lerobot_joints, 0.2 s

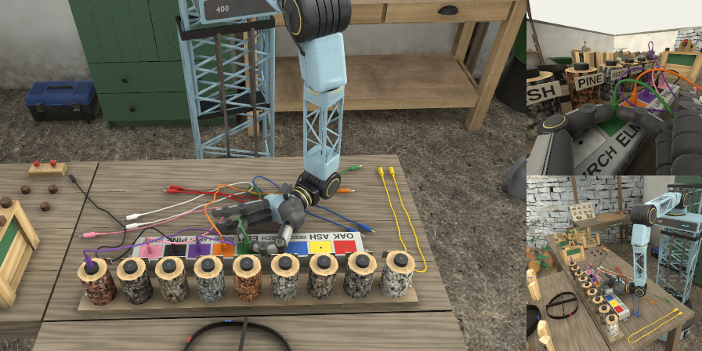R joints -7 86 3 94 69 -87 89, 735 -143 865, 49 -87 -9, -87 -49 -2, 5, tips 0 -15 158, 30 111 168, 0 13 161, -30 114 166. Torso joints 717. Camera 1418 -291 1751, -70 19 -69, 28 96 -1
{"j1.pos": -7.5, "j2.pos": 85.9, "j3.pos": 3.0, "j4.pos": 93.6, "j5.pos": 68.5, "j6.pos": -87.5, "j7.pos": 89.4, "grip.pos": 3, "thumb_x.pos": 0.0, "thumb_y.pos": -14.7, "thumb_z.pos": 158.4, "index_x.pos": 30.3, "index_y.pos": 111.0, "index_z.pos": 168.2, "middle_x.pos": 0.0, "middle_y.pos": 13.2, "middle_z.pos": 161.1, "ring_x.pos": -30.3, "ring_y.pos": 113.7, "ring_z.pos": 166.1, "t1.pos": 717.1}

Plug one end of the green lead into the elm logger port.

{"j1.pos": -7.7, "j2.pos": 86.2, "j3.pos": 2.8, "j4.pos": 93.2, "j5.pos": 68.8, "j6.pos": -88.2, "j7.pos": 89.3, "grip.pos": 0, "thumb_x.pos": 0.0, "thumb_y.pos": -15.7, "thumb_z.pos": 156.4, "index_x.pos": 30.3, "index_y.pos": 123.0, "index_z.pos": 158.2, "middle_x.pos": 0.0, "middle_y.pos": 10.2, "middle_z.pos": 157.1, "ring_x.pos": -30.3, "ring_y.pos": 121.7, "ring_z.pos": 160.1, "t1.pos": 717.4}
